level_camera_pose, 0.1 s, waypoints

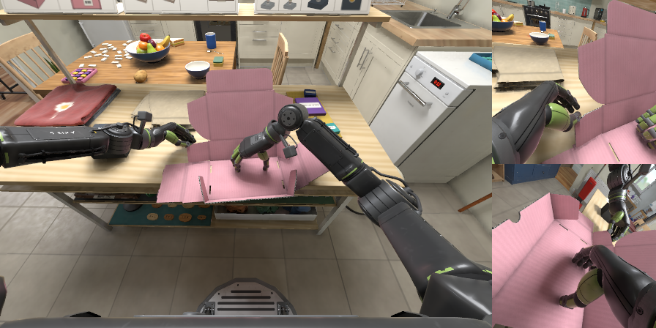R 18 485 391, -1 100 1, -100 -1 -1, 74, tips 15 0 124, 22 89 125, 5 89 125, -12 91 122, -27 90 109. L -192 455 476, 72 69 4, 5 1 -100, 4, tips 16 -41 123, 21 -59 125, 4 -60 125, -12 -60 122, -28 -62 109. Base. Head 0 50. Camera 1302, 0 77 64, 100 0 0
R504621348499600501400499499074t500500500i500500500m500500500r500500500l500500500 L452614369572569504505501400004t500500500i500500500m500500500r500500500l500500500 B500500500 E500500

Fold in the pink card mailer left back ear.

R505624347499600500400499499071t500504501i499502500m500501501l500502500 L457614361571569511515500401021t499518503r500499500 E497499
